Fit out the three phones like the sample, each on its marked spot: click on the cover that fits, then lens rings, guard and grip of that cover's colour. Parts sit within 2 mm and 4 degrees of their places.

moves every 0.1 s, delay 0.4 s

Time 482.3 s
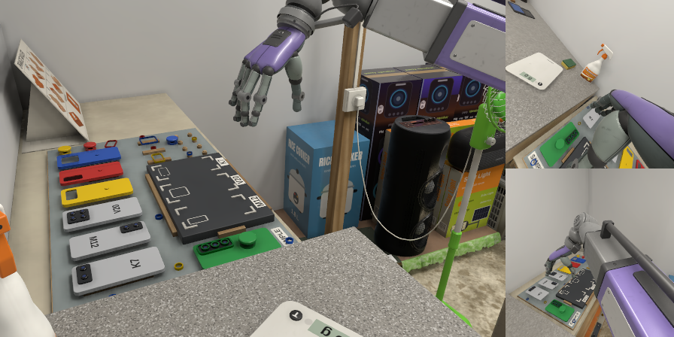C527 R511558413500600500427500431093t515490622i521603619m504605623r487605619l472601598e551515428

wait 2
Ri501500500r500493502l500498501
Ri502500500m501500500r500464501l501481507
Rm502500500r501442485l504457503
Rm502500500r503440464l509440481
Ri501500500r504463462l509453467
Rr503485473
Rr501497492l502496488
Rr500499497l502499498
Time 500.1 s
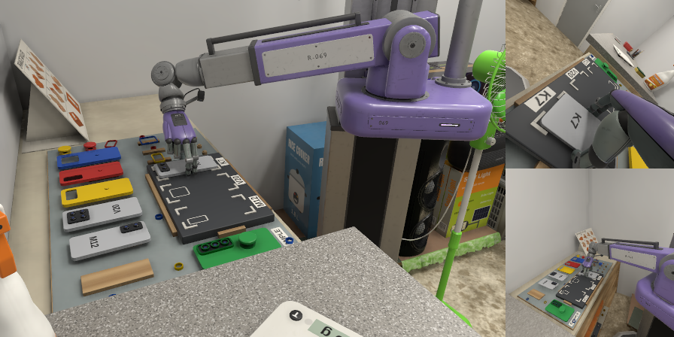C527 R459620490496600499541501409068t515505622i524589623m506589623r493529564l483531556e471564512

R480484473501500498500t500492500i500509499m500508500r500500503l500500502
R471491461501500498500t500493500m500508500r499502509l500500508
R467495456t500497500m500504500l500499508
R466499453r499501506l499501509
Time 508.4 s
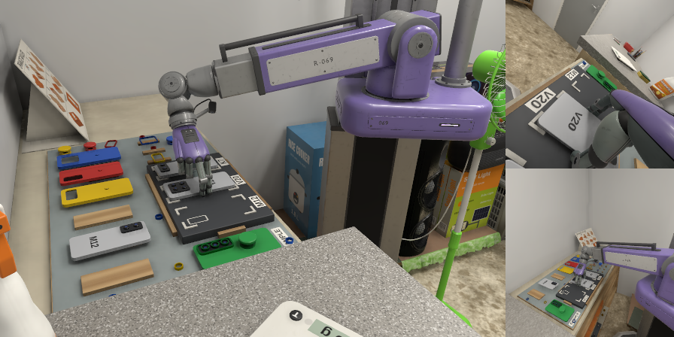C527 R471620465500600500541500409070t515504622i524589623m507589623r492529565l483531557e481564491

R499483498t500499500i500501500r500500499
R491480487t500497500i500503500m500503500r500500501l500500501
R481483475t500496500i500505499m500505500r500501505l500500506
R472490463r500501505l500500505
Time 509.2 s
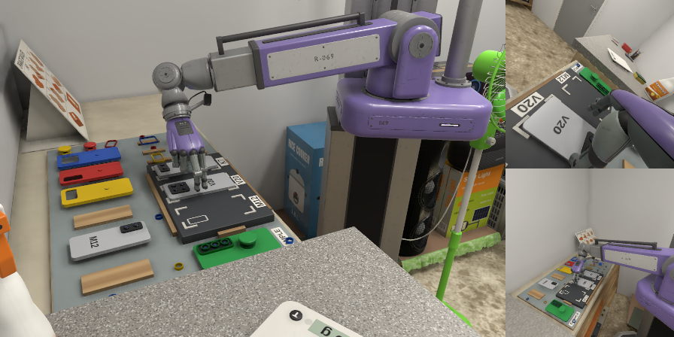C527 R467613460500600500541500409079t515500622i524593622m507593623r492529567l483531559e477559487

R465500454499499501500r500501503
R465500454r500501503l500501502
R466500455r500501503l500501502
R470504460499500500500l500500504
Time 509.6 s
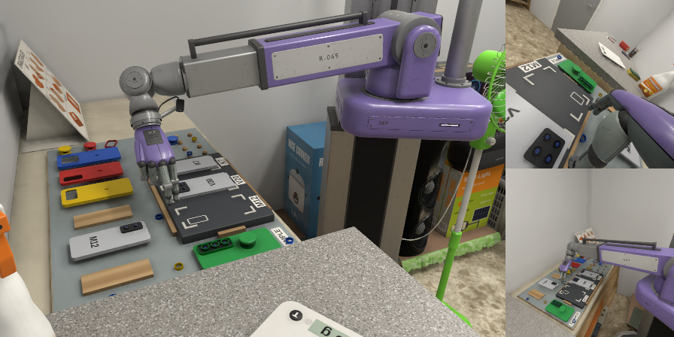C527 R453612443501600501542501409082t515498622i524595622m507596623r492530573l482531565e462558471

R475509467
R486514481
R495514493
R500509500
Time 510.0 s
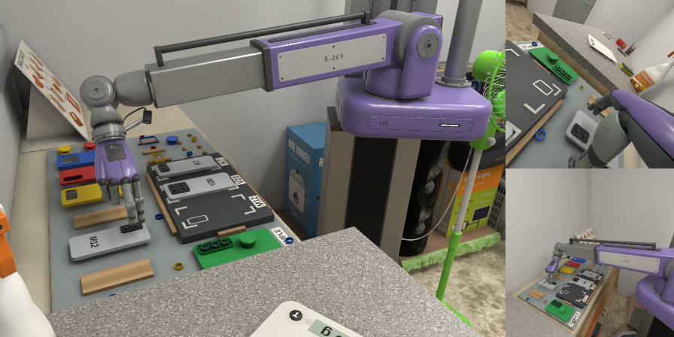C527 R439612424500600501543501410082t515499622i524595622m507596623r491531577l482532567e448559455

R501503501
hold
hold
hold
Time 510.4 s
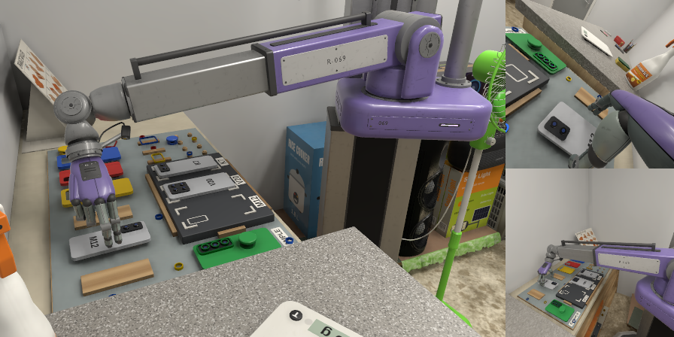C527 R432617415501600500543500410082t515499622i524595622m507596623r491532578l482532570e440563447

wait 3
R501504501
R501509501
R501511500
R500508500
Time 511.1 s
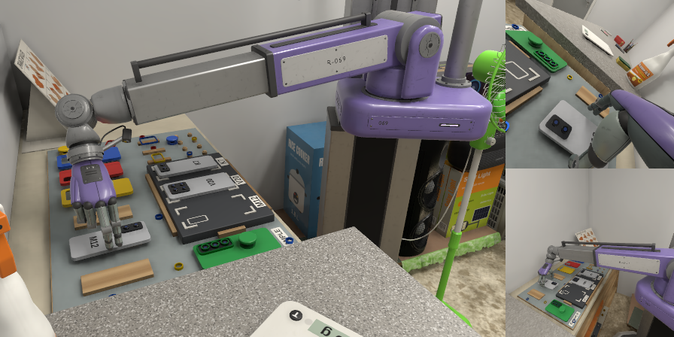C527 R432618416500600500543500410082t515499622i524595622m507596623r491532578l482532570e440564447

R501506500
R501504500
hold
hold
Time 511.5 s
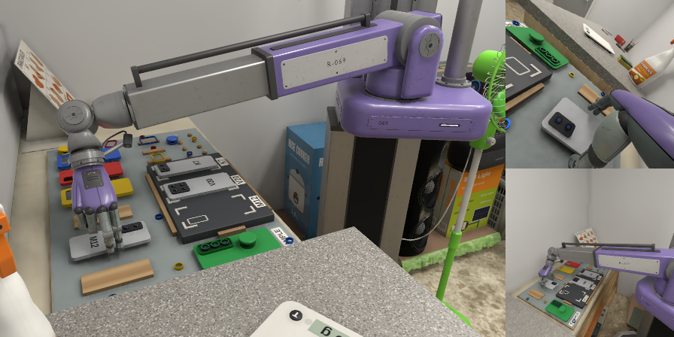C527 R432622416500600500543500410082t515499622i524595622m507596623r491532578l482532570e440567448

hold
Rt500503500i500497501m500497500
Rt500506500i500493501m500493500
Rt499509500i500490501m500490500
Rt499511500i500491501m500490500
Rt500505500i500494500m500495500
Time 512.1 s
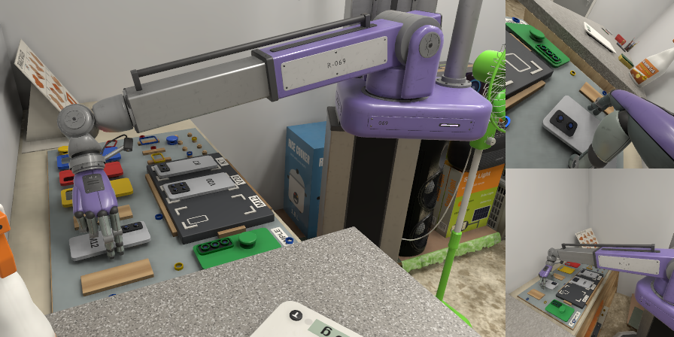C527 R432623416500600500543500410081t515499622i524595622m507596623r491532578l482532570e440569447

Rt500501500m500499500
Rt501509500i499493501m500496500r500499496l501500498
Rt501518499i499491501m500492499l502499496
Rt501519499i499490501r500499496
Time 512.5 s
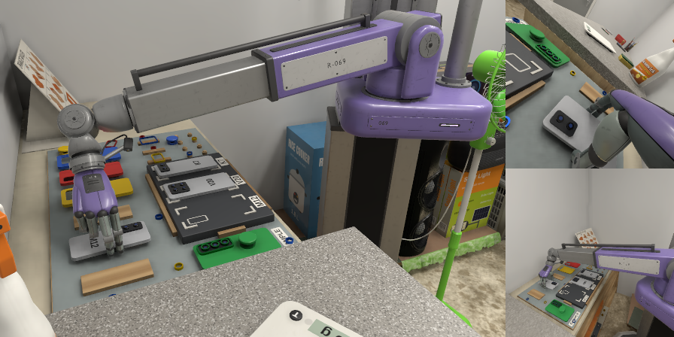C527 R432623416500600500543500410067t515505622i524587623m507587623r491532578l482532570e440569447

R501497500t501520498i499488499m499490498r500499496l502500496
R501493500r500499496l501499496
R501488500r500499496l501499496
R502484501500503501500i499488500r500499496l501499496
R505482502500508501500m500491499r500499496l501500497
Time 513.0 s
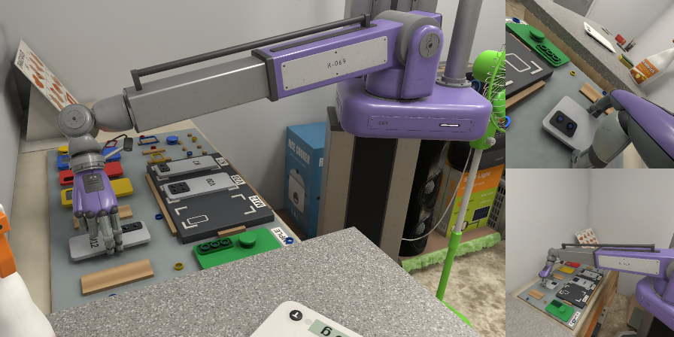C527 R432623416500600500543500410065t515506622i524586623m507586623r492531575l483531567e440569447

R508483504500514500500r500499496l501500498
R510487505500518500500r500499496l500501498
R510492505500521500500
R511495505500521500500r500500496l500501499
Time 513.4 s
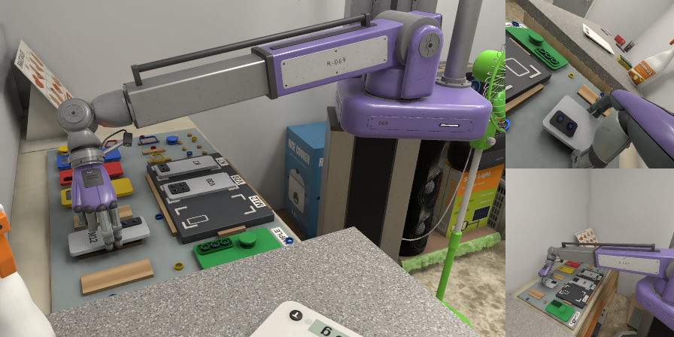C527 R432620416500600500542500409065t515506622i524585623m506586623r492530571l483530561e441565448

R511497505500521500500
R511498505500521500500
R511498505500521500500
R511498505500521500500
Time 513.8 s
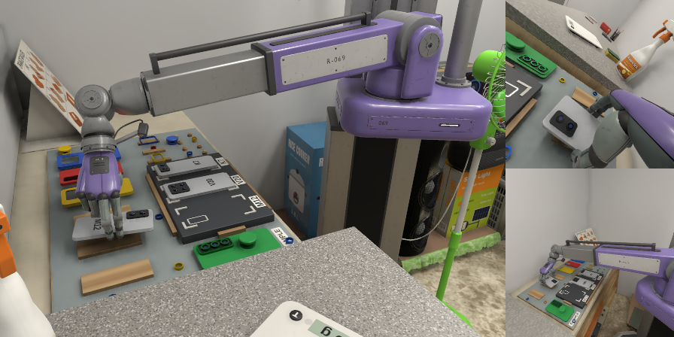C527 R435615417500600500520500402065t515506622i524585623m506586623r492528567l483531558e450561452

R511498505500520501500
R510499505500520501500
R511498505500521500500
R511498505500521500500
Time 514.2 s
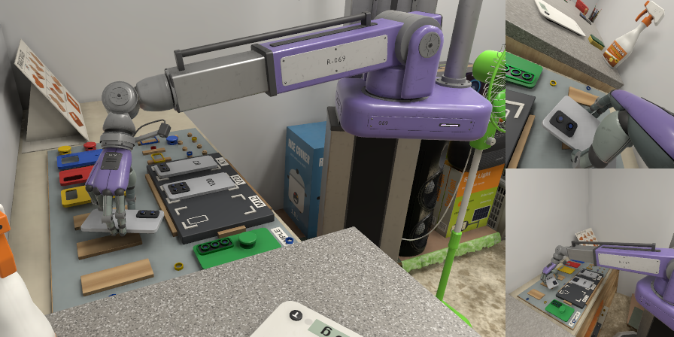C527 R439614419500600500491500400065t515506622i524585623m506586623r492529565l483531557e462560455

R511498505500521500500
R511499504500521500500
R512499504500521500500
R512499505500520501500
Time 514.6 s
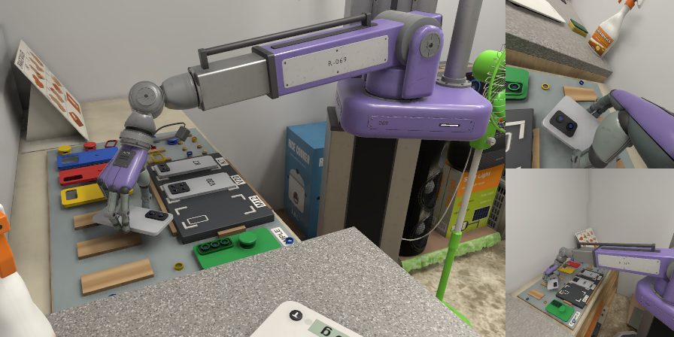C527 R443614421500600500463500407065t515506622i524585623m506586623r492529565l483531557e474560457

R512499505500520501500
R512499505501521500500
R511499505501521500500
R511499505500521500500
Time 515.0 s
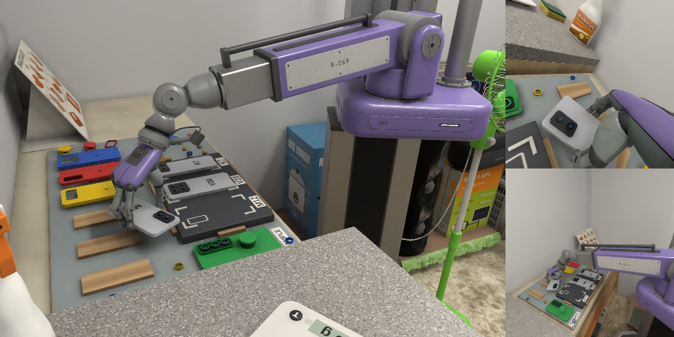C527 R448614423501600500437500422065t515506622i524585623m506586623r492529565l483531557e485560457

R512499504500521500500
R512499504500521500500
R512499505500521500500
R512499505500521500500
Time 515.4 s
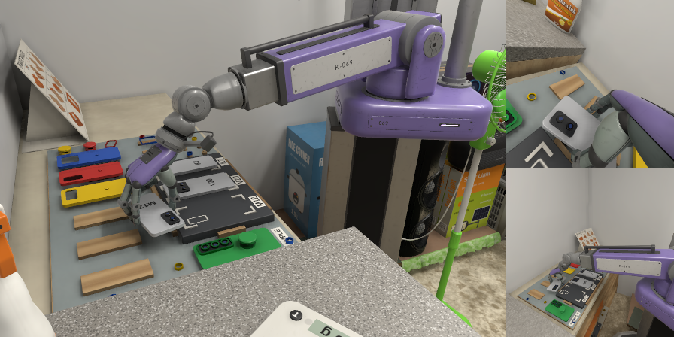C527 R452614425500600500418500443065t515506622i524585623m506586623r492529565l483531557e495560455

R512498505500521500500
R513499505500521500500
R513499506500521499500
R513499505500521499500
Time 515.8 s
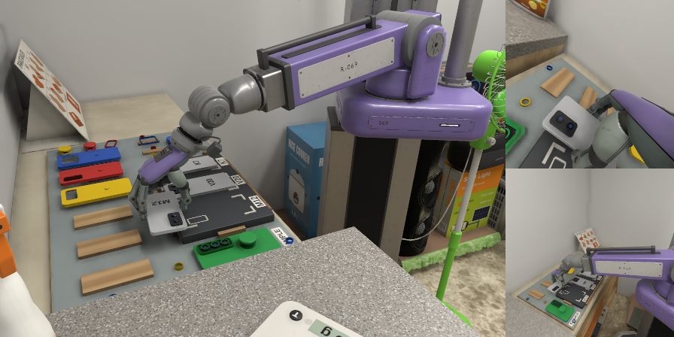C527 R457614427500600500405500469065t515506622i524585623m506586623r492529565l483531557e504560451

R512499505500521500500
R512499505500521500500
R512499506500521500500
R512499506501521499500
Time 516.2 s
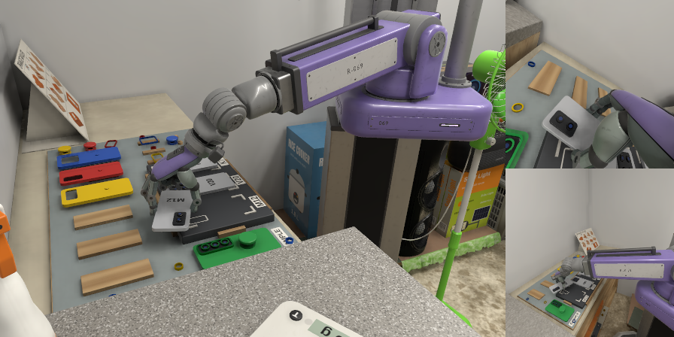C527 R461614429500600500400500498065t515506622i524585623m506586623r492529565l483531557e510559447

R513499506501521499500
R513499505500521500500
R513499506500521500500
R513500506500521499500
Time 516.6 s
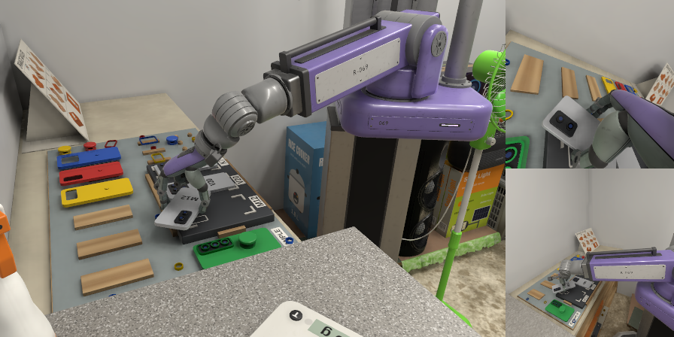C527 R466614431500600499404500527065t515506622i524585623m506586623r492529565l483531557e514559443

R512499506500521499500
R512499506500521499500
R512499506500520500500
R513500506500520500500
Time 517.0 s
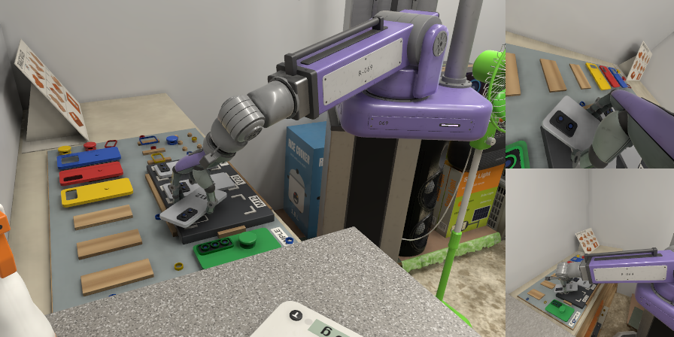C527 R471614434500600500416500554065t515506622i524585623m506586623r492529565l483531557e516559438

R512500506501520499500
R511501506501519499500
R508504505500514499500
R505509503500508500500
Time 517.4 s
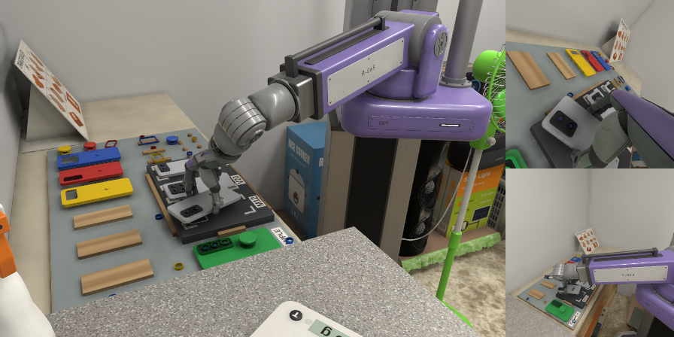C527 R476614436500600499435500576065t515506622i524585623m506586623r492529565l483531557e516559434

R502509501500503500500
R501505500
R501501501500500499500
hold
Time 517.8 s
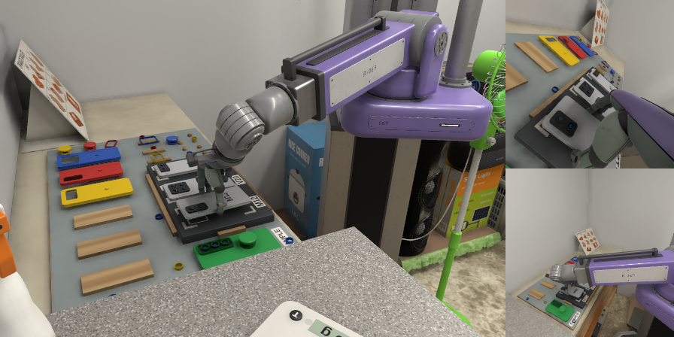C527 R480615438500600500456500590065t515506622i524585623m506586623r492529565l483531557e515560432

hold
R499501501500501500500
R499504502
R499505502
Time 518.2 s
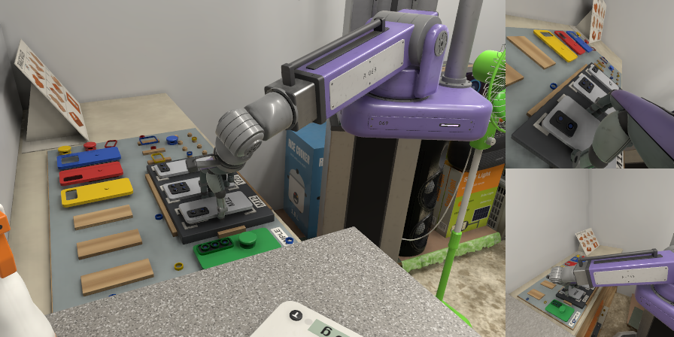C527 R481618439500600500458500591065t515506622i524585623m506586623r492529565l483531557e514562432

R500503501
hold
hold
R500501500t500510499i500494500m500495499
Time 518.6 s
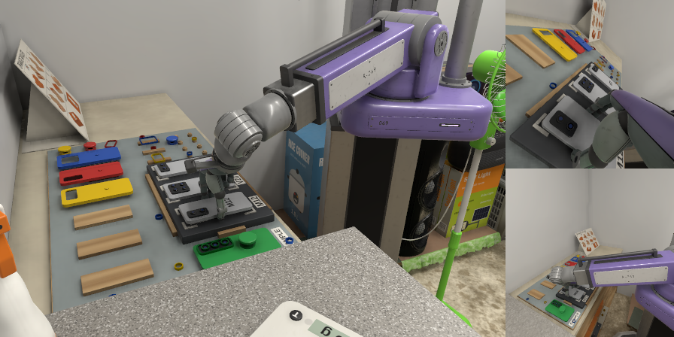C527 R481619439500600500459500591065t515506622i524585623m506586623r492529565l483531557e514563432

Rt499500500i500499500m500499500r500500499
Rt500499500i500501500m500501500r500500499
R500499500r499500500
R500492500t500499500i500501500m500501500r499500500
R498483501t500499500m500501500r500500499
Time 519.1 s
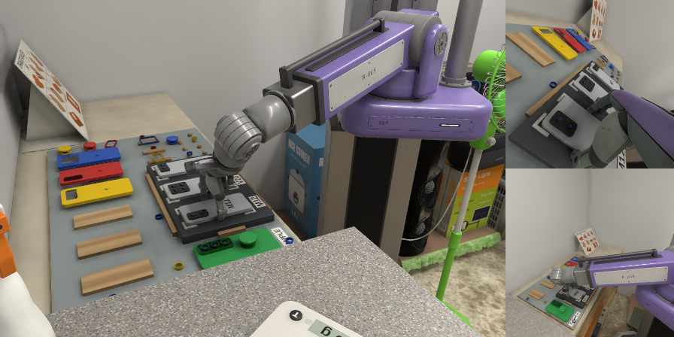C527 R481619439500600500459500591065t515506622i524586623m506586623r492529565l483531557e514564432

R486480508t500495500i500504500m500505500r501500500l500500501
R472483516t500493500i500509499m500508500r500501506l499501504
R459490523t500494499i500509498m500508500l500500508
R453496526i500505499r499502509l500500510
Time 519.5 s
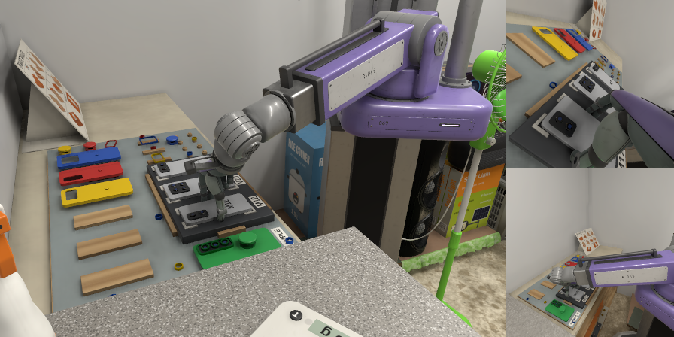C527 R481619439500600500459500591068t515504622i524588623m506588623r492529566l483531557e514563432

R449499528t500499500l500501508
R448500528m500501500l500501506
R449500528t500501500r500501502l500501502
R449500528l500501502
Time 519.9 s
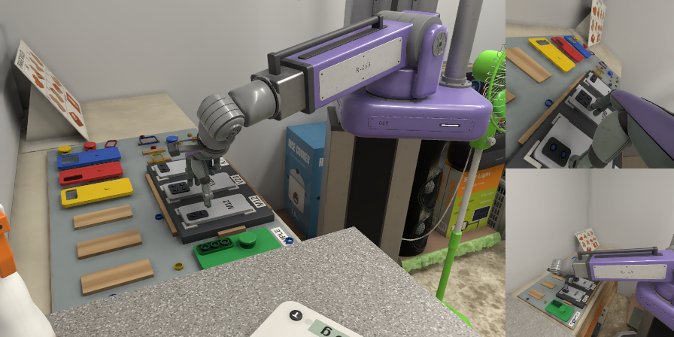C527 R471612445501600500459501591082t515498622i524595622m506595623r492529570l482531561e505558436

R449499528
R449499528
R449500528l500500501
R449500528
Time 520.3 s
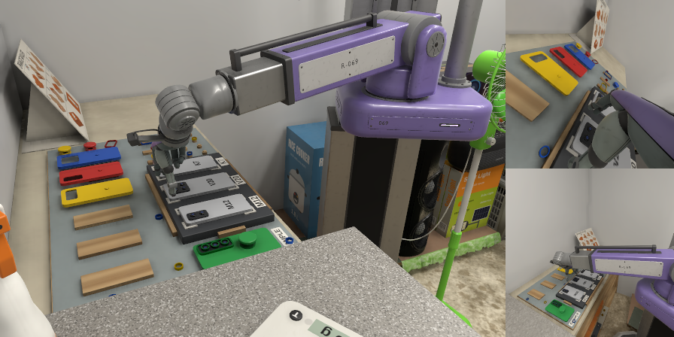C527 R451612456501600500459501591085t515497622i524597621m506597623r491531577l482532569e487558444

R449500528
R450499528
R449499528
R450500527
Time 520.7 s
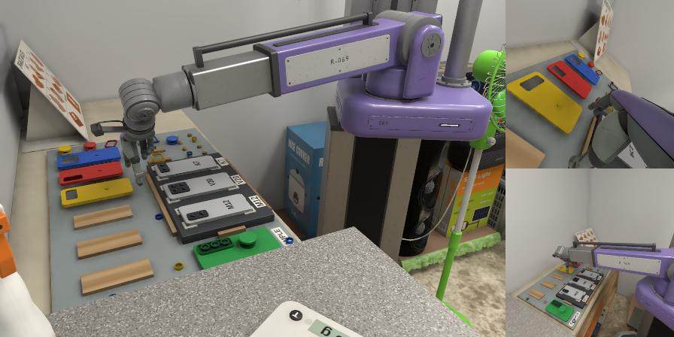C527 R430612467501600500459501591084t515498622i524597621m506597623r491532578l482532570e468558453

R455505524500499501500
R464511520
R479515512
R492515504
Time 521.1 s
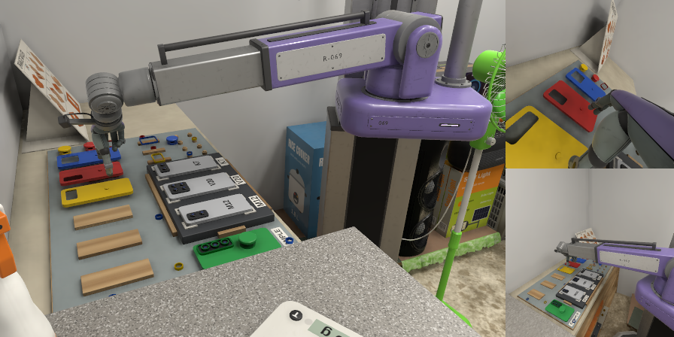C527 R410612479501600500459501591085t515498622i524597621m506597623r491532578l482532570e448559461

R500510500
hold
hold
hold
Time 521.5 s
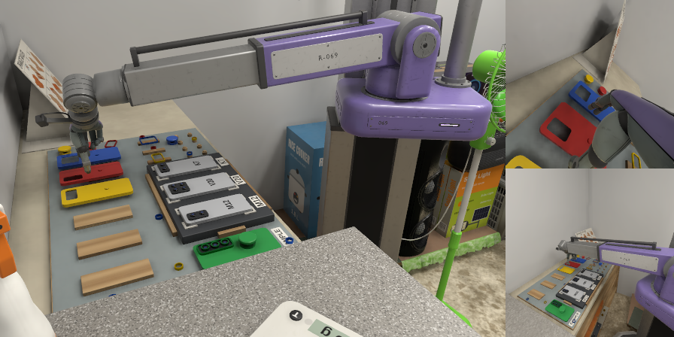C527 R395616487501600499458501591085t515498622i524597621m506597623r491532578l482532570e434562468

R502504500
R502509500500501501500
R502510500
R501507500
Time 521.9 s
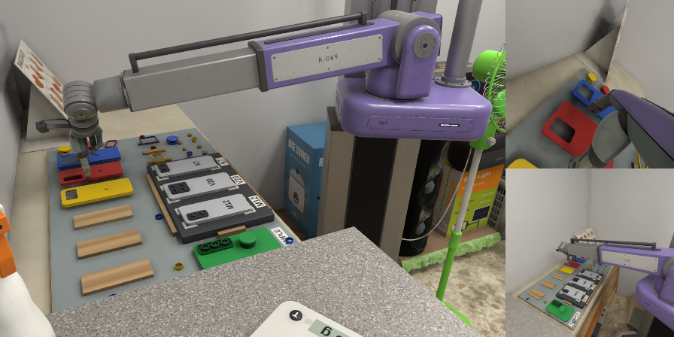C527 R395619487501600500458501591085t515498622i524597621m506597623r491532578l482532570e434565468

R501505500
R501504500
hold
hold
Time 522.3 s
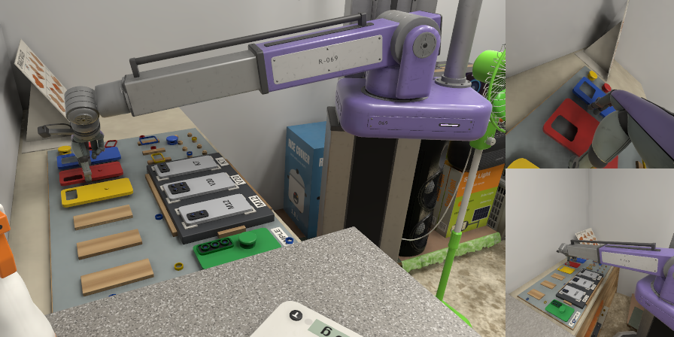C527 R395622487500600500459500591085t515498622i524597621m506597623r491532578l482532570e434567468

hold
Rt500504500i500497501m500497500
Rt500507500i500493501m500493500
Rt500510500i500491502m500490500
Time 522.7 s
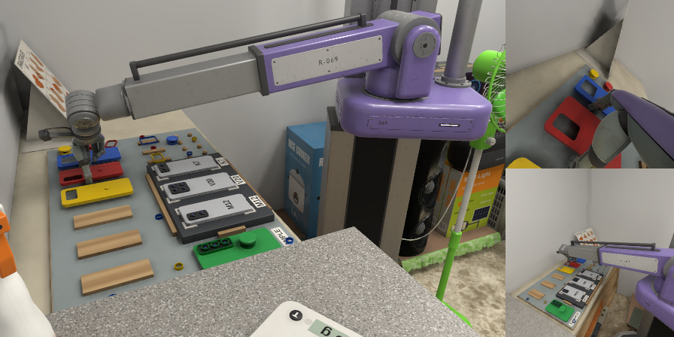C527 R395624487500600500459500591085t515498622i524597621m506597623r491532578l482532570e434569468

Rt500510500i500490501m500490500
Rt500505500i499499500m500498500
Rt501511500i499498500m500497500r500499496l501499497
Rt501516500i499496501m500495500l502499496
Rt500514500i500494501m500493500r500499496
Rt500515499i500491501m500490499r500499496l502500496
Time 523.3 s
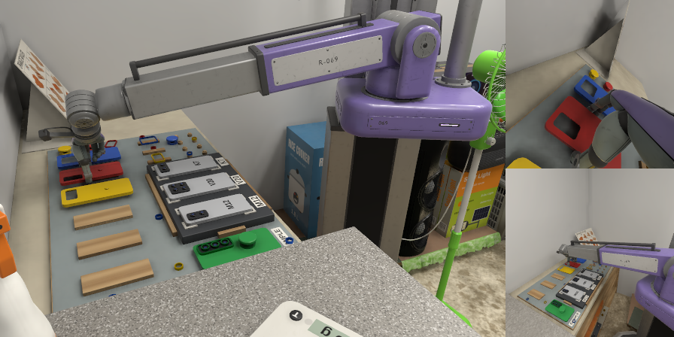C527 R395624487500600500459500591071t515504622i524590623m506590623r491532578l482532570e434569468

R501497500r500499496l501499496
R501493500r500499496l501499496
R501488499i499493501r500499496l501499496
R505481497t501516499r500499496
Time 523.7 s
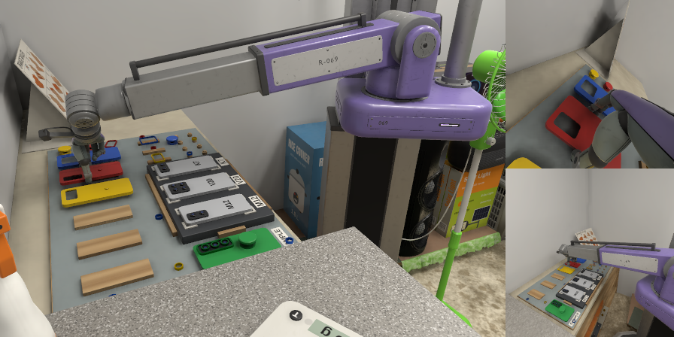C527 R395624487500600500459500591070t515506622i524591622m506590623r492531575l483531566e434569468

R511473494r500499496l500500498
R523473487r500499496l500501498
R538482479
R549492472r500500496l500501499
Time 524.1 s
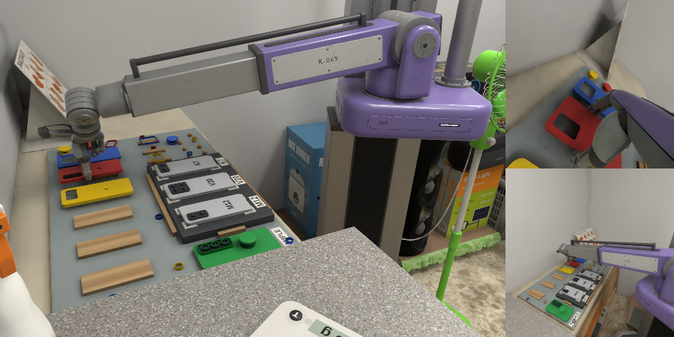C527 R395621487500600500459500591070t515505622i524590623m507589623r492529571l484530561e434567468

R552497470
R552499470
R553499470
R554500470500499499500
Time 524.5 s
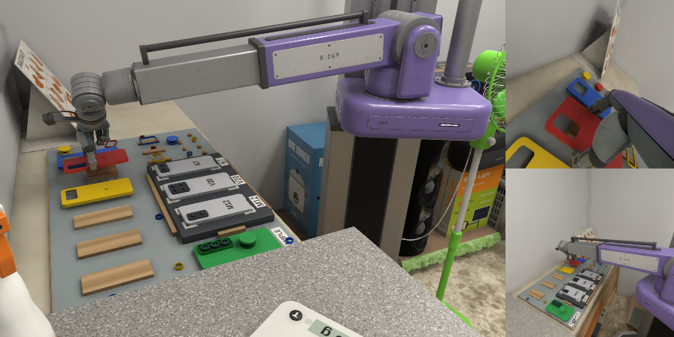C527 R403613482500600500459500591070t515505622i524590623m507589623r492528567l483531558e443559464

R553500470
R553500470500500499500
R553500470
R553500469
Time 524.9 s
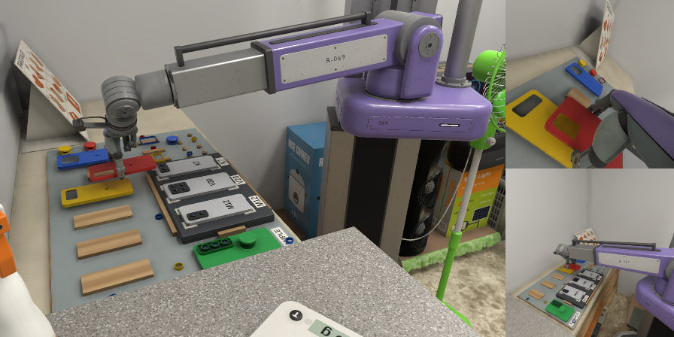C527 R424612470499600500459500591070t515505622i524590623m507589623r492528565l483531557e463559455

R552500469
R552500470
R552500470
R550500471
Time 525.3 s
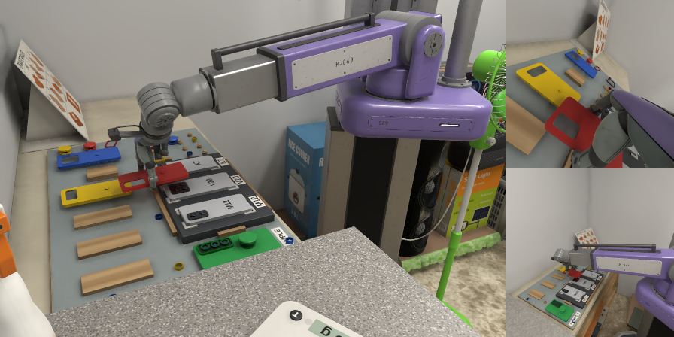C527 R445612458499600500459499591070t515505622i524590623m507589623r492528565l483531557e482558446

R546500473
R534503480
R519509489
R506511496
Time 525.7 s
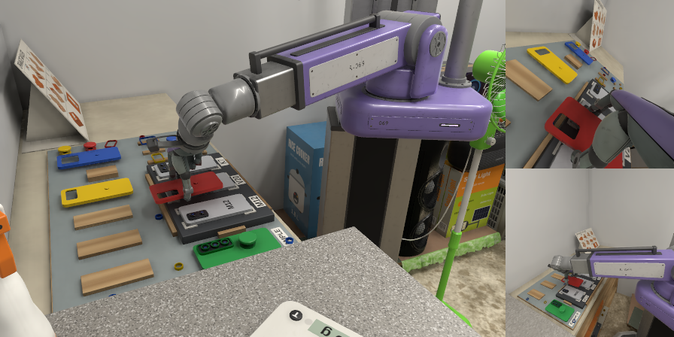C527 R465612447499600500459499591070t515505622i524590623m507589623r492528565l483531557e501558437

R500507500
hold
hold
hold
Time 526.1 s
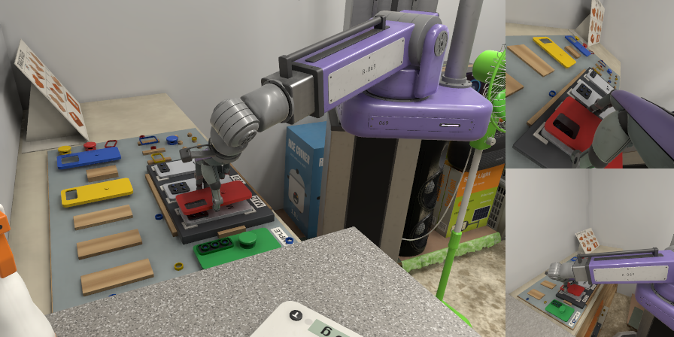C527 R479613438499600500459499591070t515505622i524590623m507589623r492528565l483531557e513559431

R501501500499500502500
R501504500498500504500
R501506501
R501507501499500502500
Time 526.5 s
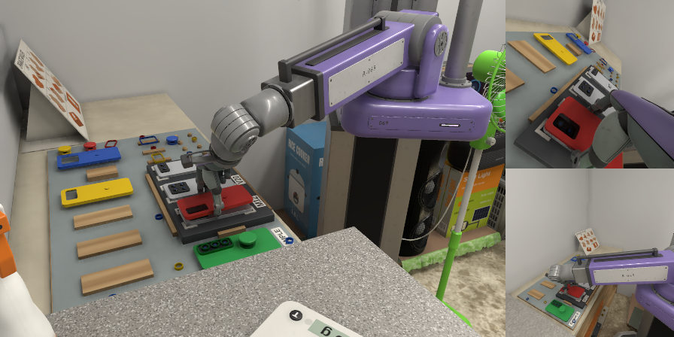C527 R479615438500600500459500591070t515505622i524590623m507589623r492528565l483531557e513561431

R501506501
R501504500
R500503500
R500503500
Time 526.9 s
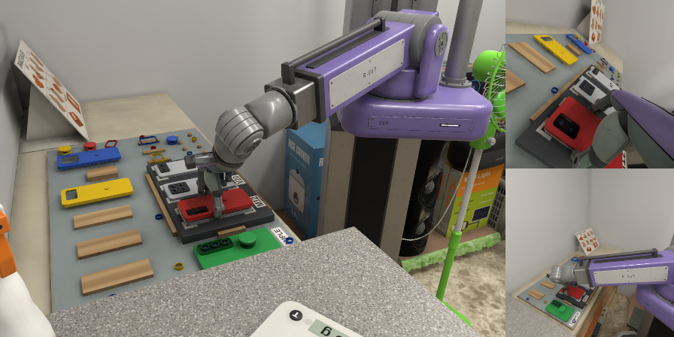C527 R479617438496600498459500591070t515505622i524590623m507589623r492528565l483531557e514562432

hold
R500500500
Rt500516499i501493501m499492500r500501498l501500500
hold
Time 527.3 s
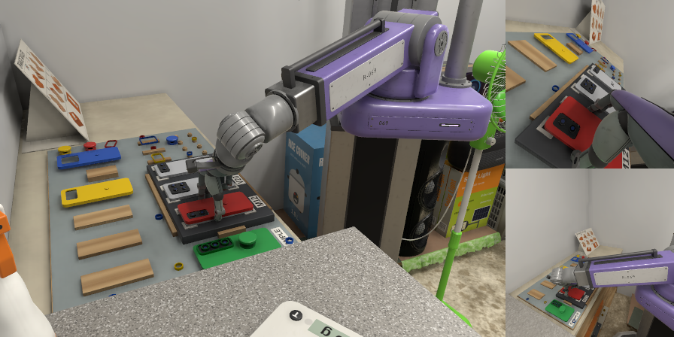C527 R479619438496600498459500591070t515505622i524590623m507589623r492528565l483531557e515564432

hold
hold
hold
R500501500
hold
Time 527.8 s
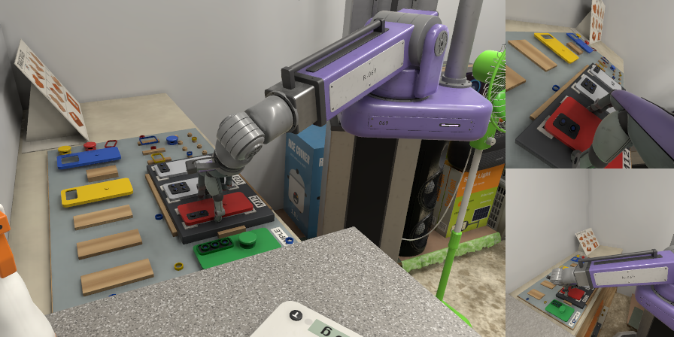C527 R479619438496600498459500591070t515505622i525590623m506590623r492529564l483531556e515564432

hold
Rt500508500i500497501m500496500r500500499
R500502500t500499500i500499500m501500500r500500501
Ri500501500m500501500r499500500
R500500500r500500499
R502497501500500499500t500499500i500501500m500501500r500500499
R504494502501500498500i500501500m500502500
R506491502501500497500t500498500i500503499m500503500
R506490502501500497500i500502500m500502500
R504493502r500500503l500500502
R501497501501500499500i499500500r499500503l499500508
